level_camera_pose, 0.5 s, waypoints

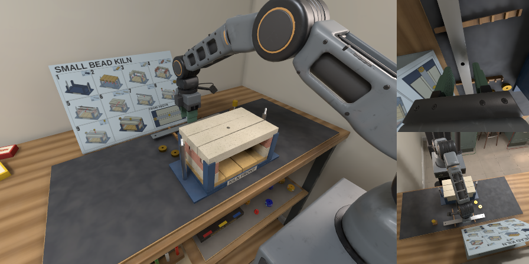R -41 345 605, 0 100 0, 52 0 -85, 40. Base. Camera 410, -1 57 82, 100 1 0
R490586401500600500552500415040 B500500500

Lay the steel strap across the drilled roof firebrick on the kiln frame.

R490594401500600500552500415040
